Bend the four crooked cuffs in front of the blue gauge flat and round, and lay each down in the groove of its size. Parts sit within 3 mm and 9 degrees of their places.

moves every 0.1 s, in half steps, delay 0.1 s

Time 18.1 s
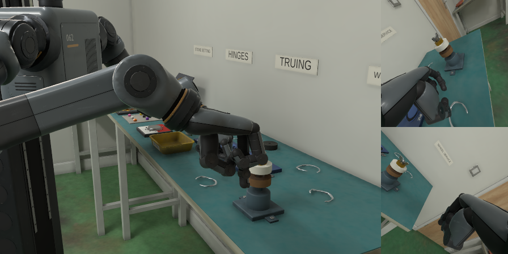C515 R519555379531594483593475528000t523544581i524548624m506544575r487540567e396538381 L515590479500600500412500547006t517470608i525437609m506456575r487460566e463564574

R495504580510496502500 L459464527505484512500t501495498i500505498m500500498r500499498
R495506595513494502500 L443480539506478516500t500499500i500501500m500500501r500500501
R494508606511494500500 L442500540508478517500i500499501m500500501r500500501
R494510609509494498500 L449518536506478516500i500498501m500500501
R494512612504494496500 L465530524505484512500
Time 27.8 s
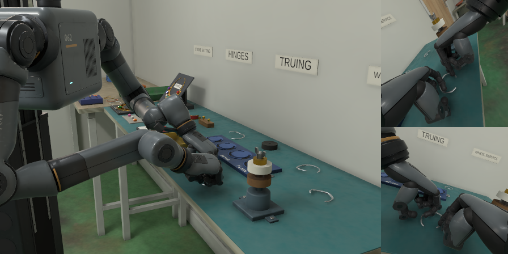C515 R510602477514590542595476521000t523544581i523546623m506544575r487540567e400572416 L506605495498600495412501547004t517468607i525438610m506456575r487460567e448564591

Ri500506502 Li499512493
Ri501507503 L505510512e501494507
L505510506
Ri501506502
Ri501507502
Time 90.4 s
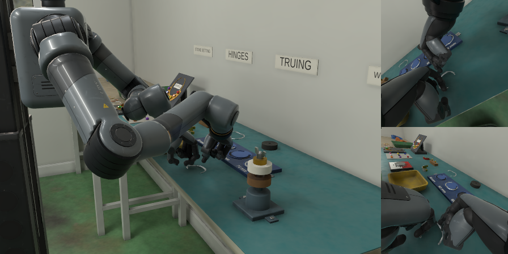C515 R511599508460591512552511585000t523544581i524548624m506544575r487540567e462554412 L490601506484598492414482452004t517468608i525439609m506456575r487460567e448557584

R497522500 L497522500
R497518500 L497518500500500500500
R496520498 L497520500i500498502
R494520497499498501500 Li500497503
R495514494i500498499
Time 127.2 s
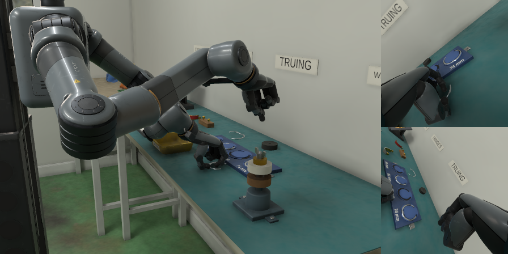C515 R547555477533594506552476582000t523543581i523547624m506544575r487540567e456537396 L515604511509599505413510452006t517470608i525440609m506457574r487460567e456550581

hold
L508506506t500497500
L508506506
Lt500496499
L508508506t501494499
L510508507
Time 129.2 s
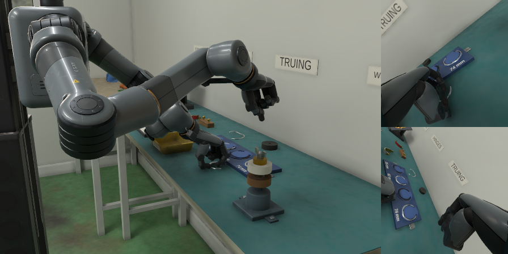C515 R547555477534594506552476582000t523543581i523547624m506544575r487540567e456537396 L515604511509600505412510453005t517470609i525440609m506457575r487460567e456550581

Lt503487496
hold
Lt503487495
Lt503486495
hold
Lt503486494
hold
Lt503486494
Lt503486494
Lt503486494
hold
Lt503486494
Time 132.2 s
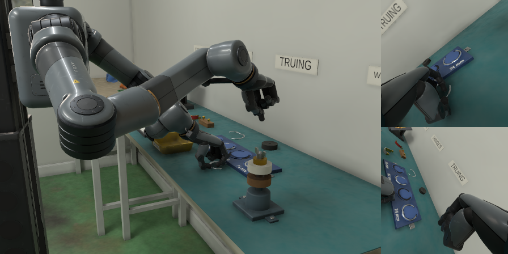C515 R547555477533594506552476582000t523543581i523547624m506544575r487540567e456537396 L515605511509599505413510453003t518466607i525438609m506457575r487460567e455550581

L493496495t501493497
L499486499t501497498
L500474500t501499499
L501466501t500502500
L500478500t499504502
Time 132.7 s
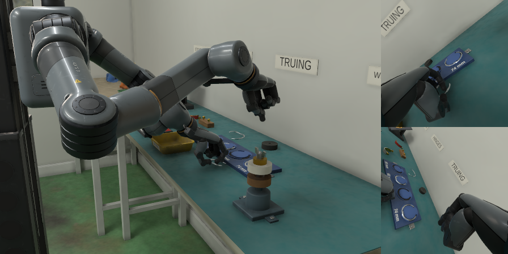C515 R547555478533594506552476582000t523543581i523547624m506544575r487540567e456537396 L514600511509599505413510452000t519462605i525437609m506457575r487460567e456549581

L500492500t499507503
Lt499507502
hold
hold
L497482500497486503500
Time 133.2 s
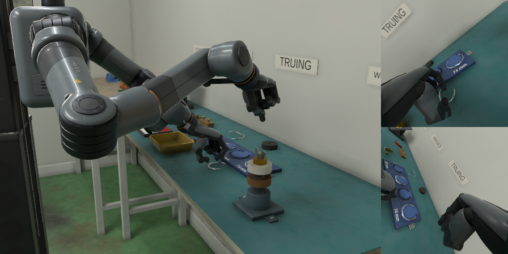C515 R547555478533594506552476582000t523543581i523547624m506544575r487540567e456537396 L514599510509599505413510452007t517470607i525437609m506457575r487460567e456549581

L494470500495472507500
L493484498494464508500
L493506501493460510500e497516465
L493526501494466508500
L494536503497476506500
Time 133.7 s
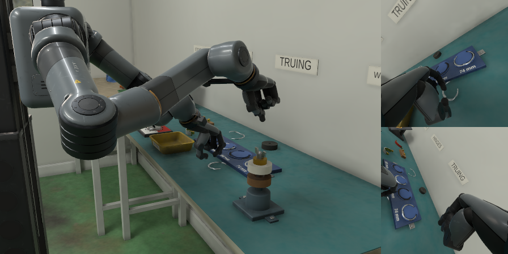C515 R547555477533594506552476582000t523543581i523547624m506544575r487540567e456537396 L512598510500600501431501427007t517470607i525437609m506457575r487460567e455552574

L497524500499488501500
hold
hold
hold
L504512504500502500500
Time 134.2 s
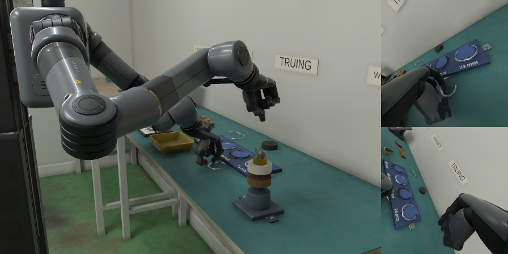C515 R547555478533594506552476582000t523543581i523547624m506544575r487540567e456537396 L512601510500600500436500424007t517470607i525437609m506457575r487460567e455554572

L507524507500504500500
L503528506500504500500
L500522503
L500512500
Lt500496501i500504501
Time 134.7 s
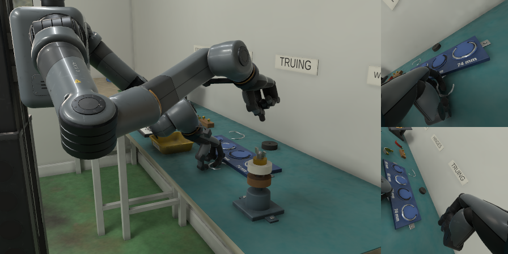C515 R547555478534594506552476582000t523543581i523547624m506544575r487540567e456537396 L513605511500600500434500425007t517470607i525437608m506457575r487460567e454554573

hold
R503502500
Li500505500
L497512500
Lt500498500i499505500
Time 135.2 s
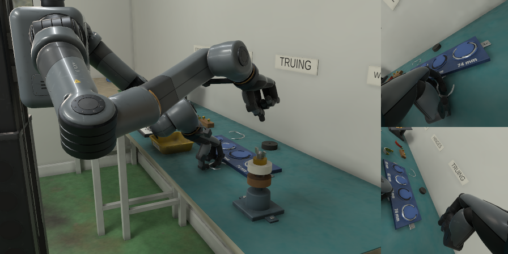C515 R547555478533594506552476582000t523543581i523547624m506544575r487540567e456537396 L513605511500600500434500425002t517467607i525441608m506457575r487460567e454554573

Lt500498501
Lt500497501i499504501
Li499504501
Lt500497500i499505500
Lt500496500
Li499504500
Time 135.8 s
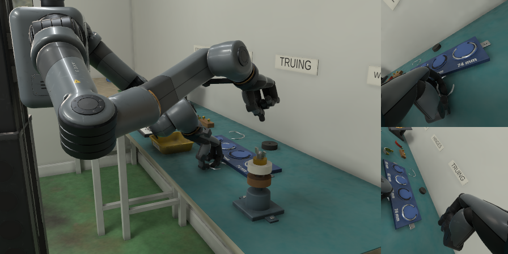C515 R547555478533594506552476582000t523543581i523547624m506544575r487540567e456537396 L513605511500600500434500425000t517465607i525446609m506457575r487460567e454554573

Lt500497501
Lt500497501
Lt500497501
Lt501500500
Lt501497498i500504497m500500498r500500498
Lt501494497i499507496m500500497r500500497
Lt501492496i499508495m500500497r500500497
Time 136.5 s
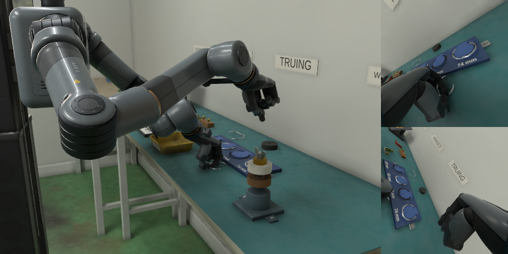C515 R547555478533594506552476582000t523543581i523547624m506544575r487540567e456537396 L513605511500600500434500425000t517463606i524448608m506457573r487460565e454554573

Lt501492497m500500497r500500497
Lt501494498i499507496m500500497r500500497
Lt502498500i500504499m500500497r500500497
Lt502499500i500503499m500500497r500499498
L496506498
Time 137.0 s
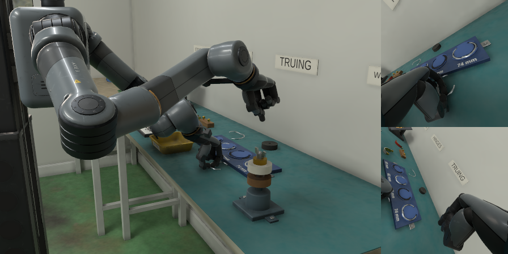C515 R547555478533594506552476582000t523543581i523547624m506544575r487540567e456537396 L513605511501600500434501425000t517462606i524448608m506456568r487460561e454554573

L494500497500496503500t501499500m500499500r500499500
L493498495500492503500m500500501r500500501
L493498495500490500500m500500502
L496500496500492500500t501498500
L499500499
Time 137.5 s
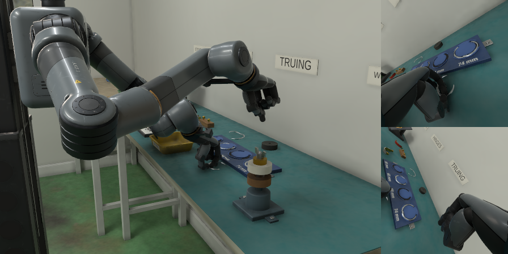C515 R547555478533594506552476582000t523543581i523547624m506544575r487540567e456537396 L512605510500600500439500421000t517462606i524448608m506456569r487459561e453555570

hold
hold
Lt500499500i500502499
Lt500500499i500500499
Lt500501500i500499500
Lt500502500i500498500
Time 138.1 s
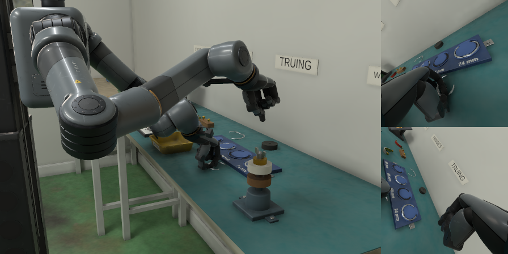C515 R547555478533594506552476582000t523543581i523547624m506544575r487540567e456537396 L512605510499600500439500421000t517463606i524448608m506456569r487459561e453555570

Lt500503500i500497500
Lt500504500i500496500
Lt500504500i500493500m500500502r500500502
Lt500502501m500500504r500501504
Lm500500504r500501504
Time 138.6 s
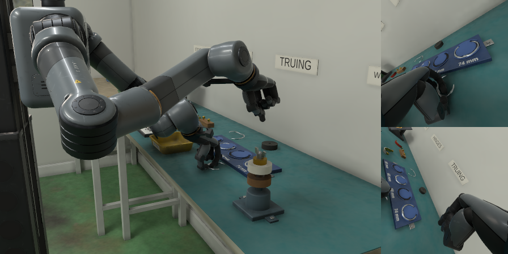C515 R547555478533594506552476582000t523543581i523547624m506544575r487540567e456537396 L512605510499600500439500421001t517467606i525442608m506456570r487459562e453555570

Lm500500503r500500503
L500502500t501501501i500499501m500500502
L500506500r500500501
L500508500
hold
hold
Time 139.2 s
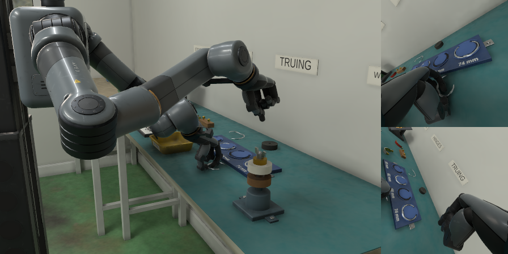C515 R547555478533594506552476582000t523543581i523547624m506544575r487540567e456537396 L512605510500600500439500421003t517468607i525440609m506456575r487460566e453555570

L501502499504522496500e508488523
L504498499509546492500
L507496499507554490500
L507498499507550490500
L511498503506530495500
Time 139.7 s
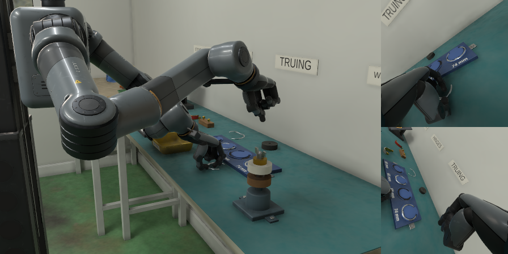C515 R547555478533594506552476582000t523543581i523547624m506544575r487540567e456537396 L513604510508600505415509448004t518468608i525439609m506456575r487460566e455551580

L517498509501510499500
L517500509
L511500506
L507502505t500497499
hold
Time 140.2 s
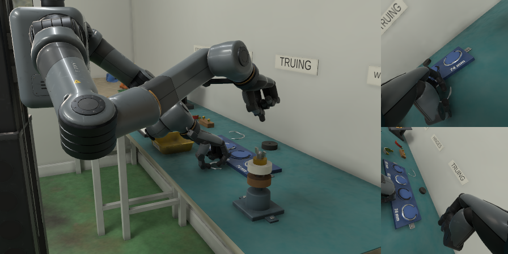C515 R547555477533594506552476582000t523543581i523547624m506544575r487540567e456537396 L516604511508600505413510452008t517472609i525439609m506456575r487460566e456549581

L507502505t500494498
hold
Lt501492498
L505502506t501491497
L510502507
L514502509t502490497e506492503
Lt502489496
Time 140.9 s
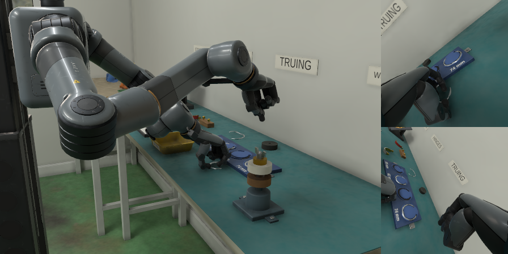C515 R547555477534594506552476582000t523543581i523547624m506544575r487540567e456537396 L516604511508600505412509453009t516473609i525439609m506456575r487460566e456549581

Lt502487496
L507504507t503486495
L504504507t503485494
L505504506t503485494
Lt503486494
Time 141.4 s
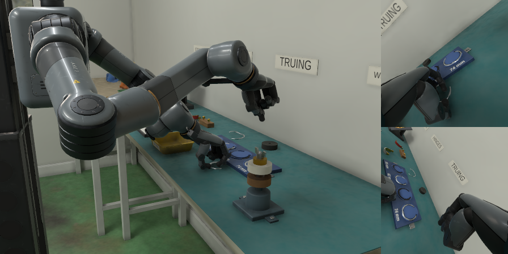C515 R547555477533594506552476582000t523543581i523547624m506544575r487540567e456537396 L516604511508600505412509453007t517471609i525439609m506456575r487460566e456549581

Lt503486494
Lt503486494
Lt503485493
hold
L510500507t503487494i500498500
L500500503t503488494
L490500495
L493498495
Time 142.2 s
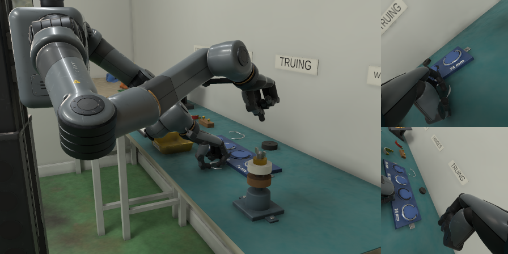C515 R547555477533594506552476582000t523543581i523547624m506544575r487540567e456537396 L515604511508600505413510452002t518465606i525437609m506456575r487460566e456550581

L499492499t501496498
L501476501t500499499
L501468501t499502501
L500478500t499504502
Lt498508504
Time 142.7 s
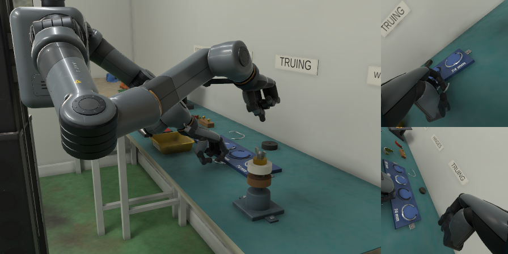C515 R547555478533594506552476582000t523543581i523547624m506544575r487540567e456537396 L514599510509600505413510452000t519461604i525437609m506456575r487460566e457549581

L500498500t498508504
hold
hold
L496502501497488503500t500501500
L493504501495474507500e498510477
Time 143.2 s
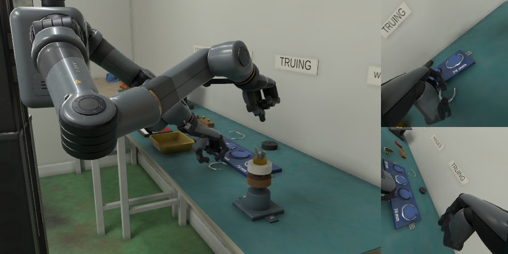C515 R547555478533594506552476582000t523543581i523547624m506544575r487540567e456537396 L514599510508600505413510451007t517470608i525437609m506456575r487460566e456549580

L491504502494466508500
L494502503494464508500
L494504503495468507500
L493504501496476504500
L496502501497488503500
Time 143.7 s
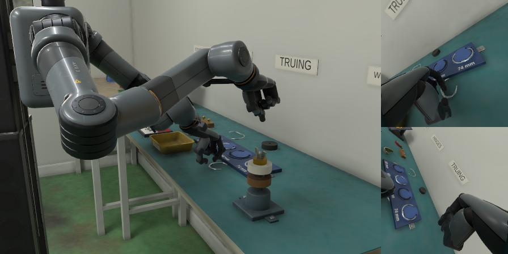C515 R547555478533594506552476582000t523543581i523547624m506544575r487540567e456537396 L512600510500600501432501427007t517470608i525437609m506456575r487460566e454553573

hold
hold
L500500500500500500500
hold
L506510500
L510522502
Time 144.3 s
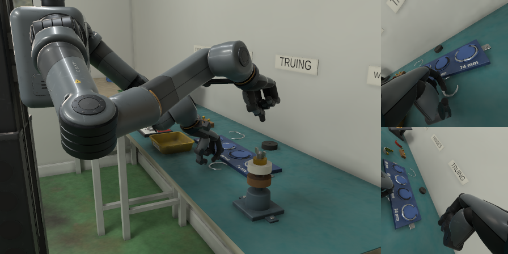C515 R547555478533594506552476582000t523543581i523547624m506544575r487540567e456537396 L512601511499600500434499425007t517470608i525437609m506456575r487460566e454554573

L507526502
L503522500
L500512500
hold
L499506501500502500500
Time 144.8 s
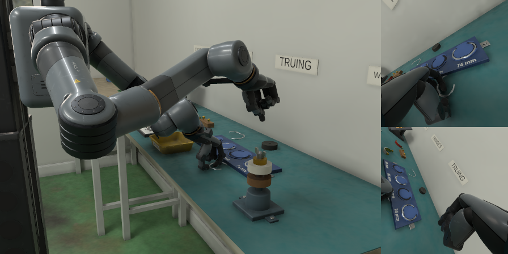C515 R547555478533594506552476582000t523543581i523547624m506544575r487540567e456537396 L513605511500600500434500425007t517470607i525437609m506456575r487460566e454554572

Lt500498500i500502500
Lt500495500i499505500
hold
Li499505500
Li499504500
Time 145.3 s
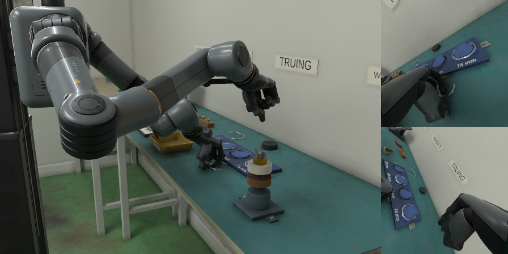C515 R547555478533594506552476582000t523543581i523547624m506544575r487540567e456537396 L513605511500600500434500425001t517466607i525441608m506456575r487460566e454554573

Lt500498500i499504500
Li500504501
Lt500497501i500504501
Li500505500
Lt500496500
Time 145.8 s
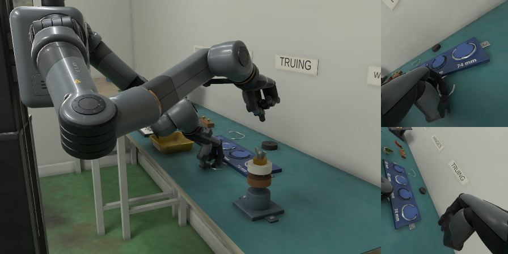C515 R547555478533594506552476582000t523543581i523547624m506544575r487540567e456537396 L513605511500600500434500425000t517463607i524447609m506456575r487460566e454554573

Lt501498499i500502498
Lt501498499i500502498m500500498r500500498
Lt501496498i500504497m500500497r500500497
Li500505498m500500497r500500497
Lt501495498m500500497r500500497
Li500506497m500500497r500500497
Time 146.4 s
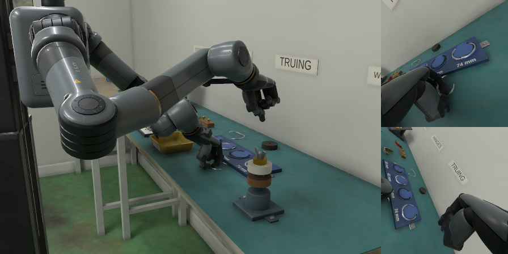C515 R547555478533594506552476582000t523543581i523547624m506544575r487540567e456537396 L513605511500600500433500425000t517462607i524448608m506456571r487460563e454554573

Lt501494498m500500497r500500497
Lt501493497i499507496m500500497
L497500500500502500500m500500497r500499498e506494503
L496496498500504500500
L497496500500506500500t502495498m500500497r500499498
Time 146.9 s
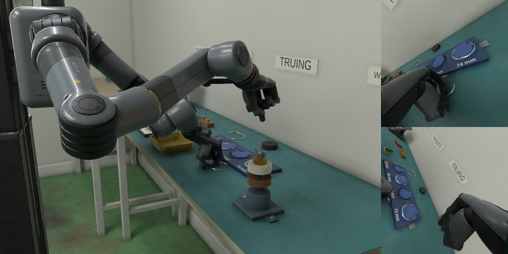C515 R547555478533594506552476582000t523543581i523547624m506544575r487540567e456537396 L513605511500600500432500426000t516461606i524448609m506456567r487459559e454554573

L496498501t502498500i500504498m500499499r500499499
L496498501500502500500i500503498m500500501r500500501
hold
L500500500m500500503r500500502
hold
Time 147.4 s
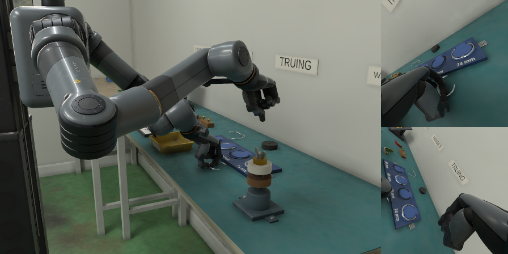C515 R547555478533594506552476582000t523543581i523547624m506544575r487540567e456537396 L512604511500600500431500428000t517462607i524448609m506456567r487459560e454554574

Lt501498499i500503498r500500501
Lt500499500i500501500m500500499
Lt500501500i500499500r500500499
Lt500502500i500498500
Lt500503500i500498500
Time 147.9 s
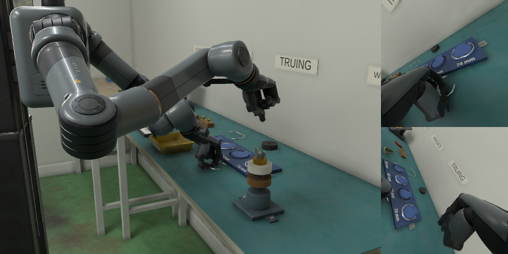C515 R547555478533594506552476582000t523543581i523547624m506544575r487540567e456537396 L512604511500600500431500428000t517462607i524447609m506456567r487458560e454554574

Lt500503500i500497500
Lt500505500i500493500m500500503r500501503
Lt501503500m500500505r500501505
Lm500500506r500501505
Lr500500504
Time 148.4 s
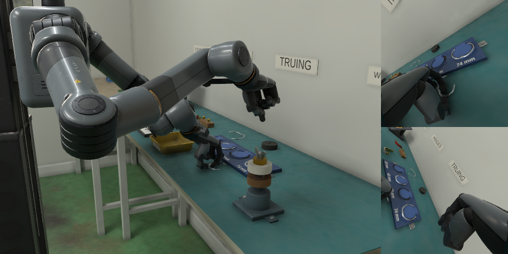C515 R547555478533594506552476582000t523543581i523547624m506544575r487540567e456537396 L512604511500600500431500428003t517467607i525440609m506456572r487460564e454554574

Lm500500503
L500504500
L500506500r500500501
L500506500
hold
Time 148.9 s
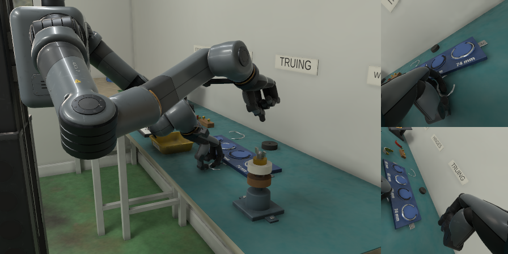C515 R547555478533594506552476582000t523543581i523547624m506544575r487540567e456537396 L512605511501600500431500428003t518467607i525440609m506456575r487460567e454554574

Lt500501501
hold
L500504500501504501500t499501501
L503500497503518497500
L506496495506532492500
L507496493509538489500
L507498496509536489500
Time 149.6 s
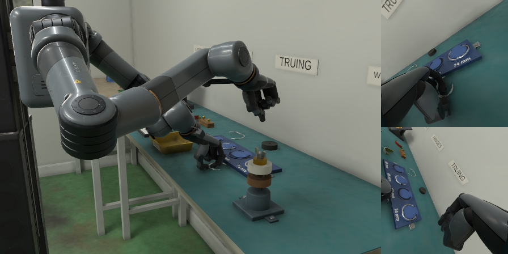C515 R547555478533594506552476582000t523543581i523547624m506544575r487540567e456537396 L513604510505600503420505440004t517468608i525439609m506456575r487460567e455551578

L511498503505522493500t501500500e511482520
L515498508
L514500506
L510500505
Lt501497499
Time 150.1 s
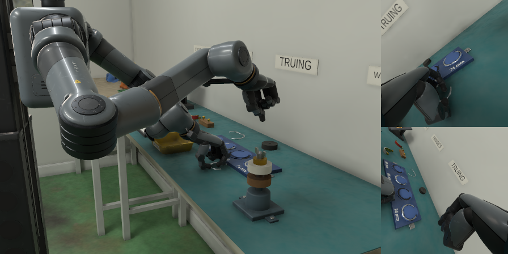C515 R547555478533594506552476582000t523543581i523547624m506544575r487540567e456537396 L516604511509599505413510452007t517471609i525439609m506456575r487460567e457549581

L506502503t501495499
L507502505t501495498
Lt501494498
L507502505t501493498
Lt502492498
L511502506t502491497
L515502508t502490497
hold
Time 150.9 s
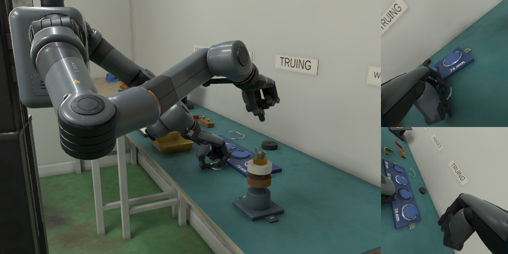C515 R547555477534594506552476582000t523543581i523547624m506544575r487540567e456537396 L517604511509599505413510452008t516473609i525439609m506456575r487460567e457549581

L512502508t503488496
L508502506t503487495
L504502504t504486495
Lt504485494
L507502505t504485494
